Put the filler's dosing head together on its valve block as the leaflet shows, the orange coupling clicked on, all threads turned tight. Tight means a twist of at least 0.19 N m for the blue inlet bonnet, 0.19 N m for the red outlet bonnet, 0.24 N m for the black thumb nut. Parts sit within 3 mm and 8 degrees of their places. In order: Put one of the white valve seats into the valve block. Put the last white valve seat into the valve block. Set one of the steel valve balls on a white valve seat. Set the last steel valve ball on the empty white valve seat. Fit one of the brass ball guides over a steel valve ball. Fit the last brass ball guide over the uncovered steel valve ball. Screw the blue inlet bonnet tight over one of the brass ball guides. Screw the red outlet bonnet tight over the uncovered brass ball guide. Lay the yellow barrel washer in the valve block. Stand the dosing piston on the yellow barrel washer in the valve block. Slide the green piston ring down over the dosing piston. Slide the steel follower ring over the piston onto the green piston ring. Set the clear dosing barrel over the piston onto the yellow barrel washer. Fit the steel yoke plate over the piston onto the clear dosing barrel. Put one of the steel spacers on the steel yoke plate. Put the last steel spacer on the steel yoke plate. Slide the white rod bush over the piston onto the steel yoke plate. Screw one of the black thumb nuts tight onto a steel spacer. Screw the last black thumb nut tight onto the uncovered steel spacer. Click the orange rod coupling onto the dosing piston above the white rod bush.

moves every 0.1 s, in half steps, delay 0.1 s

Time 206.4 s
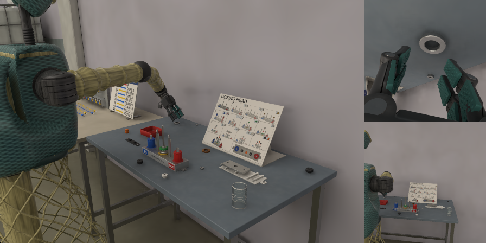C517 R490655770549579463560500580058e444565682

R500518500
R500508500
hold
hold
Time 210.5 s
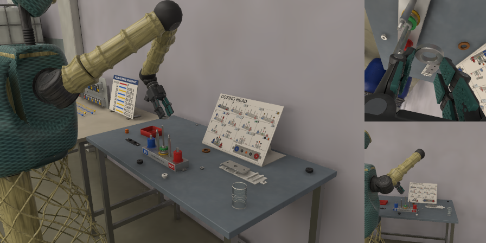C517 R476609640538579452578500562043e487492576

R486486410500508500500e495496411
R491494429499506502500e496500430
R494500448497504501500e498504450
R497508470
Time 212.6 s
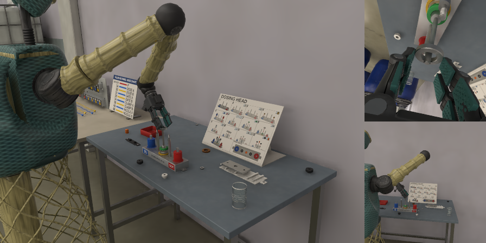C517 R474619623536579450581500559043e490497565

R502574501e523544535
R499562502e519538530
R497542501e512526519
R498524499e507516509
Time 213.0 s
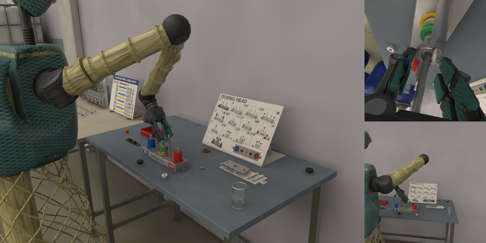C517 R474635623536579450581500559043e495508574

R500510500
hold
hold
hold
R497502501
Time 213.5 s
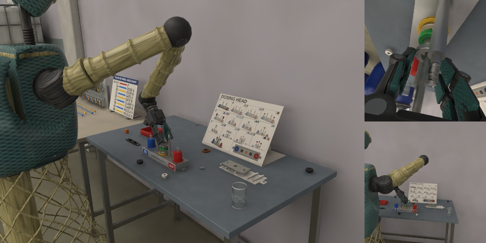C517 R474637623536579450581500559043e496509574

R496508500
R496514500
R497518501
R499516502
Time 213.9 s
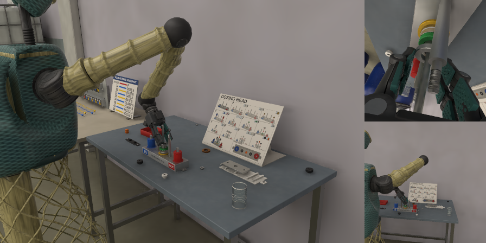C517 R474638623536579450581500559043e496510576

R499512502
hold
hold
hold
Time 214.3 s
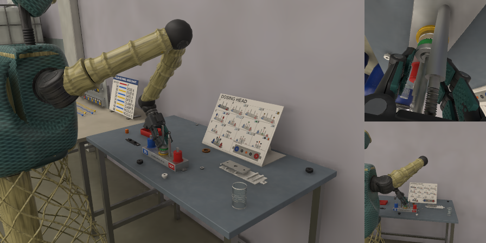C517 R474641623536579450581500559043e497511577

R500500500500500500510
R500500500500500500509
hold
hold
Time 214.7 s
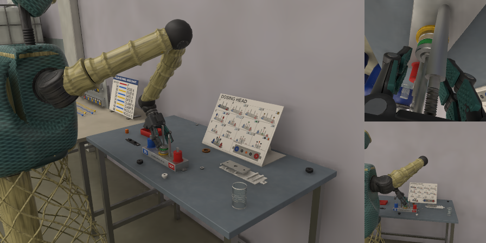C517 R474641623536579450581500559053e497511577

hold
hold
R499486502e499496490
R499468502e494484482
R498442499e485464470
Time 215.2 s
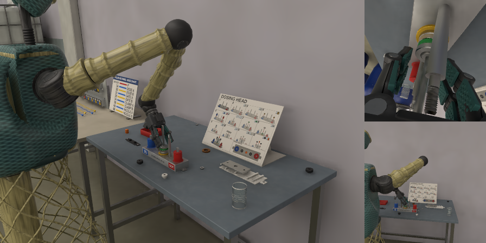C517 R474640623536579450581500559052e496511577

R498420499e477450461
R497404501e471442452
R498402499e470444449
R504412493500502500500e471456443
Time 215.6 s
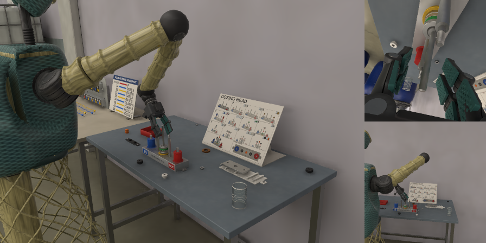C517 R474622623536579451581500559052e491498565

R510432483502502501516e477472433
R524460461504502505500e483496408
R538482441508504507500e485516381
R548498424509506508500e482538359
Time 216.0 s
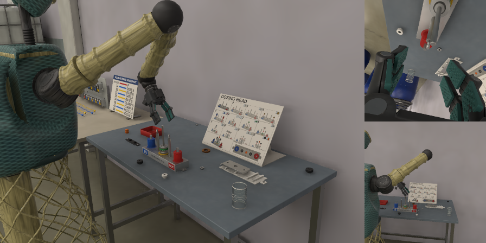C517 R478609617534581453581500558068e487496544

R553504415510506506500e477556341
R554508414512504507500e467570342
R552510414512504507500e460580350
R547512421510504506500e458590365
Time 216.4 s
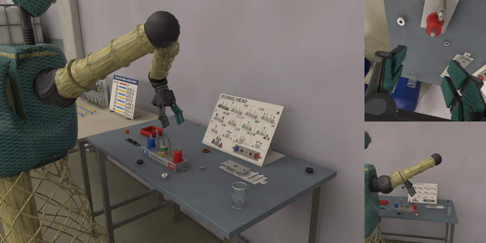C517 R490610600527587459584500555068e480511510

R546514427509504505500e458602379
R543514433509504505500
R536512444507504504500
R528510454505502503500
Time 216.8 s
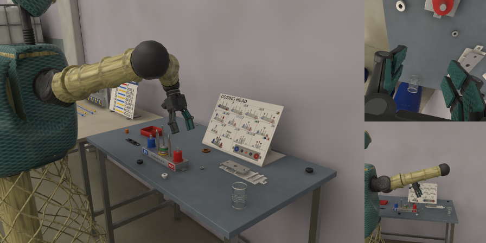C517 R500613584521592466585500552068e471534487

R526508460503502502500
R525508462504502500500
R528510458506502501500e464650459
R531512453505504503500
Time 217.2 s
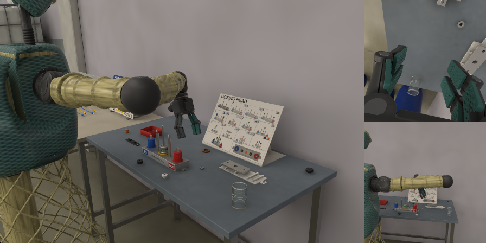C517 R506614576519594470586499551068e464563476

R532512447504504505500e459604475
R535510446507504504500e456580476
R541514431510504503500e446560470
R550516418510506503500e442542465
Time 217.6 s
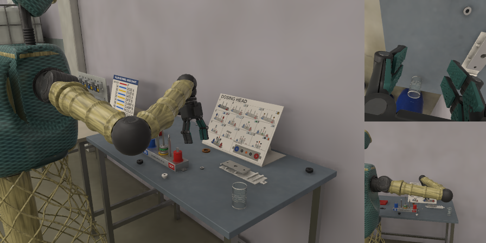C517 R514617564514596475587500549068e454582470

R555518412511506504500e446534470
R559520410512504507500e454522475
R559522410513504506500e460514478
R558522411511506504500e467518485
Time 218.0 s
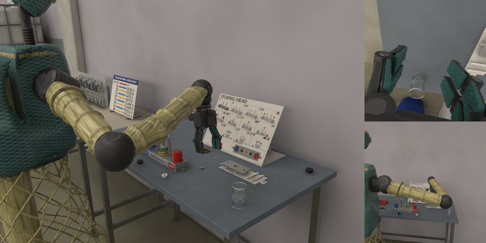C517 R524621547509598483589500546068e446587465

R557524413511506504500e475524492
R558526416511506504500e483524497
R553528420511506504500e488516497
R547526426511504502500e492508498
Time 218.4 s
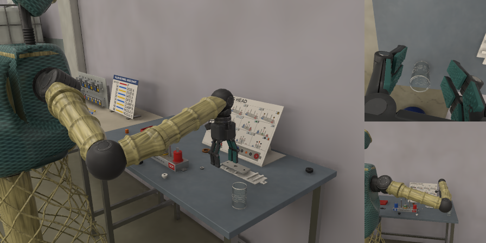C517 R537627528503600492591501542068e440592463

R538520441509504501500e497502498
R525516459506504501500e502502501
R514514480e503500502
R501512498
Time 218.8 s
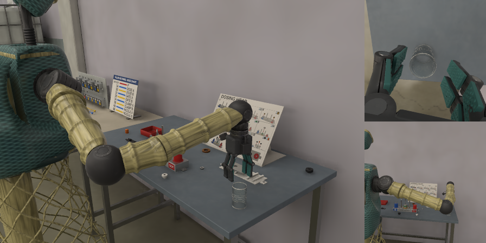C517 R547634513499600501592500539068e439593463

R493504508
hold
hold
hold
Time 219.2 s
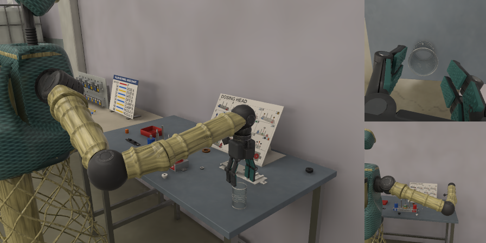C517 R548636512500600500592500539068e438593462

R494494510
R494494510
R493494512
R493496512
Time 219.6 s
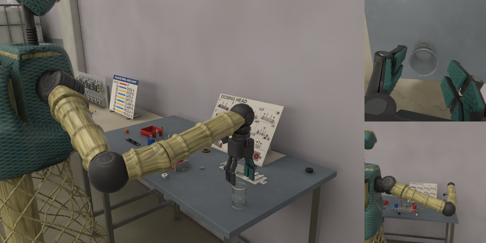C517 R547635513501600500592500539068e438593462

R494498510
hold
hold
hold
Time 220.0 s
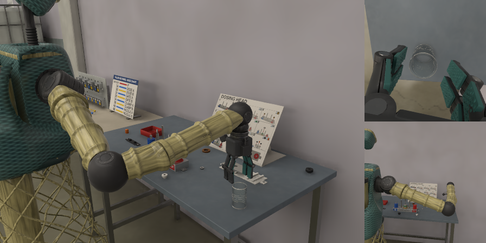C517 R546634514501600500592500539068e438593462

R499506497
R500512493
R500524493
R500534496
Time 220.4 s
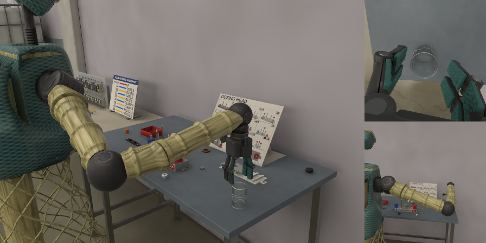C517 R546636513500600500592500539068e437594462

R498542499e504508505
R499540502e504508505
R499532502e504506505
R499520502
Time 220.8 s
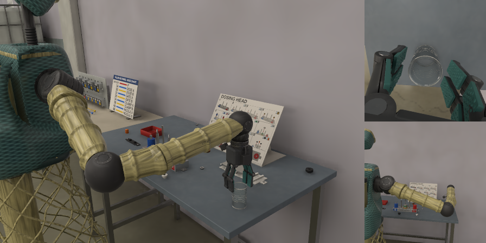C517 R546644513500600500592500539068e436595462

R499510502
hold
hold
R498500503500500500481
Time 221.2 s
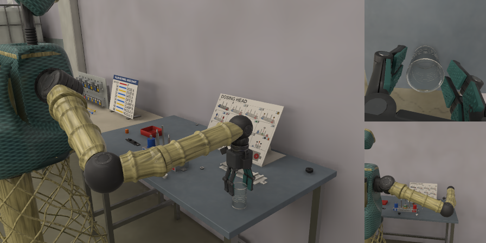C517 R546646512500600500592500539068e436596462

hold
hold
hold
hold
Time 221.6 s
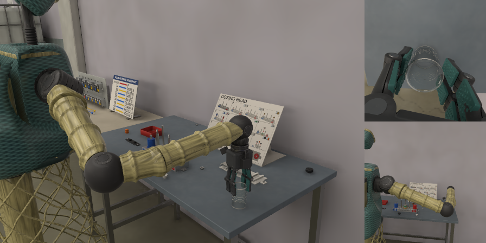C517 R546646513500600500592500539052e436596462

R499500502500500500497
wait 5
R498502499
R499504497
R502506497
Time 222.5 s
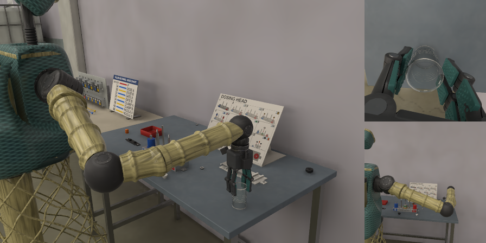C517 R547646512500600500592500539052e436596462

hold
hold
R499504502
R499494502
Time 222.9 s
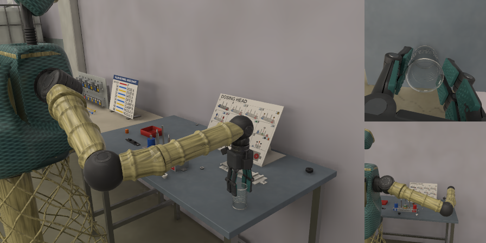C517 R547646512500600500592500539052e437595462

R499482502
R496472507
R489468519
R475464541500502500500e505504503
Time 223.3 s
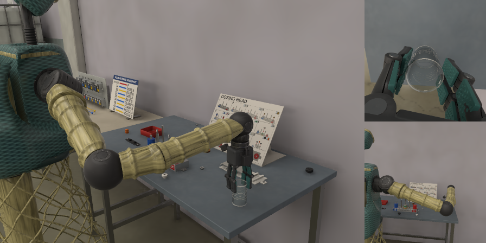C517 R546641513500600500592500539052e437594462

R461462561500504500500e502508504
R452460576500506500500e505502503
R447454585499506502500e508496502
R444454590499506502500e512490503
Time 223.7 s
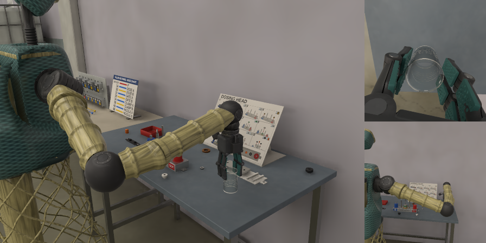C517 R537632527501600500594499535052e437595462

R443454591502506501500e513468498
R444456590502506501500e514462497
R444458590501506503500e518470501
R444462590501506503500e521482508
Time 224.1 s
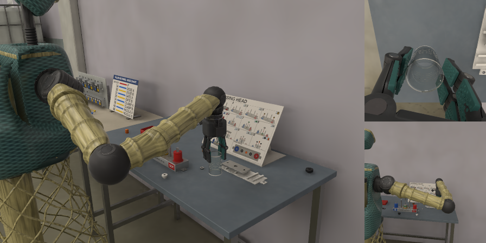C517 R524623545501600500595499531052e442588463

R448464590500508500500e523482509
R446468589500508500500
R447466587502506501500
R448466586501506503500
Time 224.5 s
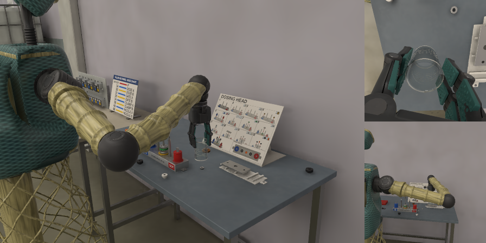C517 R513616562501600499596499526052e447582465

R449468584501508503500
R449470584502508501500
R450470582503506502500
R453470579503506502500
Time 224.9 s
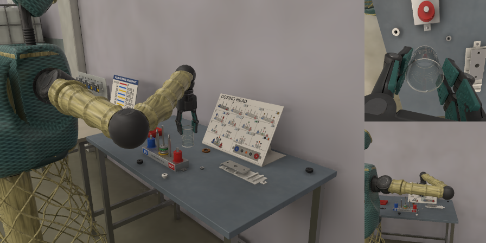C517 R499608584501600499598499521052e459567472

R454470577502508501500
R451470581502508501500
R448466586502506501500e550402556
R443464591502506501500
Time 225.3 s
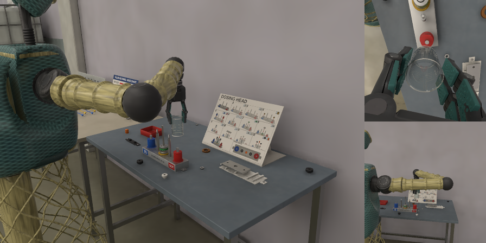C517 R489601600501600500599499516052e470548482

R443466591502508501500
R444476590500506500500
R449490581500506500500
R461512561e529454560
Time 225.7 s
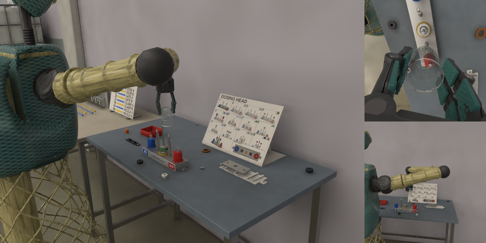C517 R476596619501600499599499512052e479526500

R477532538503504502500
R490552517
R495564509
R496570507
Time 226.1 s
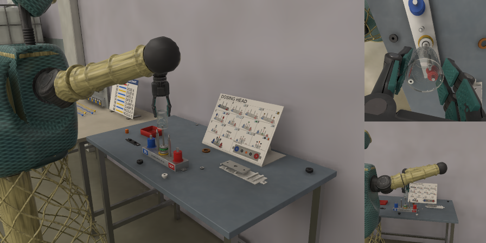C517 R473607624500600500599500510052e483524507

R498568503
R500566500500500500500e513520513
R501560498e512518514
R500542500e509514508
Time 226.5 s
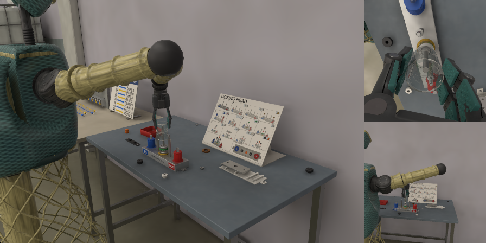C517 R473620624500600500599500510052e485527509

R497524501
R497510501
hold
hold
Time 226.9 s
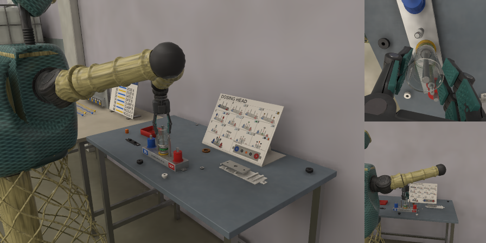C517 R473625624500600500599500510052e487529511

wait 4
R500498500
hold
hold
hold
R500502504
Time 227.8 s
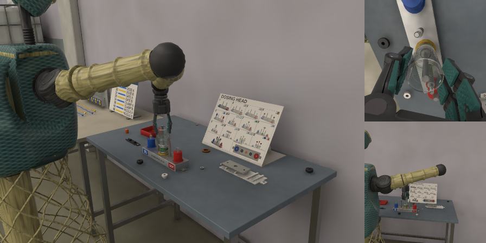C517 R473624624500600500599500510052e487529511

R500506507
R500514504
R499522502
R499526502
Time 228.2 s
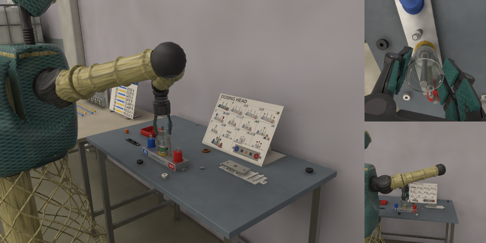C517 R473627625500600500599500510052e488528512

R499526502
R500526500
R500524500
R498520499
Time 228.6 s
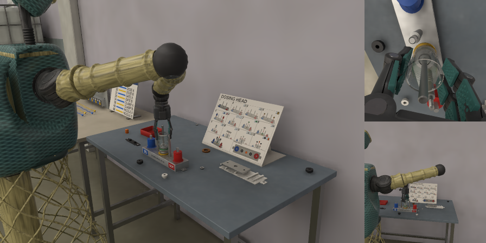C517 R473633625500600500599500510052e489530515

R497514501
R499508502
hold
hold
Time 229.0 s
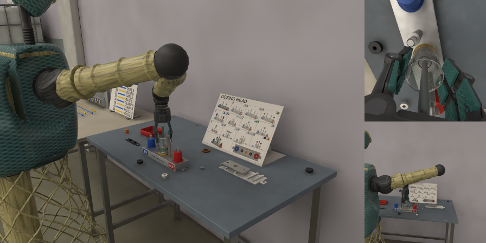C517 R473636625500600500599500510052e490530516

hold
R500498500500500500509
hold
hold
hold
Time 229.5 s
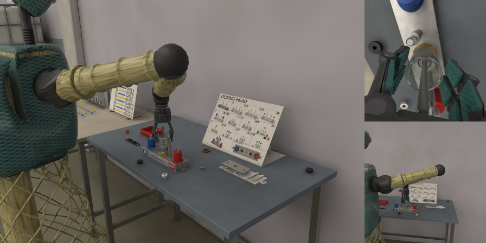C517 R473635625500600500599500510061e490530515

hold
hold
R499486502e497502493
R499468502e493498489
R497440501e486488480
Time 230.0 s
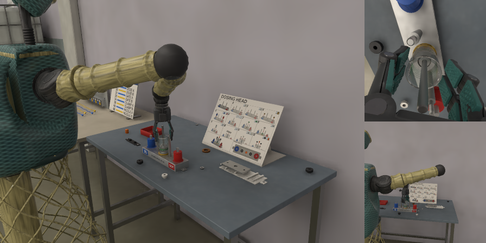C517 R473632625500600500599500510061e489530514

R497420501e482480475
R503414499e481482477
R512422496498498499509
R530446485500494500500
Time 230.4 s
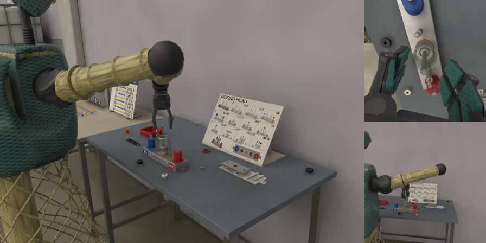C517 R474615624500600500599500511062e485526508

R552472475500490500500
R576496464499486502500
R591512454499484502500
R593528454500484500500e484548460
